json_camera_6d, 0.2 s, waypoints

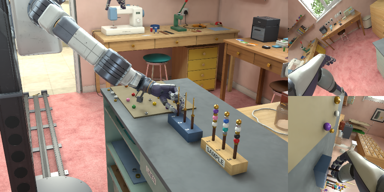R 135 55 1283, 39 70 -60, 91 -21 35, 3, tips 15 37 124, 24 55 126, 6 56 125, -10 41 60, -21 40 55. L -164 -511 1834, 0 93 37, -79 22 -57, 96, tips 15 12 123, 21 -106 124, 4 -106 125, -13 -107 122, -28 -104 102. Base. Camera 591, 0 -93 -37
{"right": {"position": [0.135, 0.055, 1.283], "rotation": [-0.113, 0.686, 0.719, 0.914, -0.213, 0.346], "gripper": 0.003, "thumb": [0.015, 0.037, 0.124], "index": [0.024, 0.055, 0.126], "middle": [0.006, 0.056, 0.125], "ring": [-0.010, 0.041, 0.060], "little": [-0.021, 0.040, 0.055]}, "left": {"position": [-0.164, -0.511, 1.834], "rotation": [0.610, 0.294, -0.736, -0.792, 0.224, -0.568], "gripper": 0.096, "thumb": [0.015, 0.012, 0.123], "index": [0.021, -0.106, 0.124], "middle": [0.004, -0.106, 0.125], "ring": [-0.013, -0.107, 0.122], "little": [-0.028, -0.104, 0.102]}, "base": [0.000, 0.000, 0.000]}

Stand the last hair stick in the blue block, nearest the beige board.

{"right": {"position": [0.135, 0.056, 1.283], "rotation": [-0.113, 0.685, 0.719, 0.914, -0.212, 0.346], "gripper": 0.003, "thumb": [0.015, 0.036, 0.124], "index": [0.024, 0.055, 0.126], "middle": [0.006, 0.056, 0.125], "ring": [-0.010, 0.041, 0.060], "little": [-0.021, 0.040, 0.054]}, "left": {"position": [-0.164, -0.511, 1.834], "rotation": [0.610, 0.294, -0.736, -0.792, 0.224, -0.568], "gripper": 0.096, "thumb": [0.015, 0.012, 0.123], "index": [0.021, -0.106, 0.124], "middle": [0.004, -0.106, 0.125], "ring": [-0.013, -0.107, 0.122], "little": [-0.028, -0.104, 0.102]}, "base": [0.000, 0.000, 0.000]}
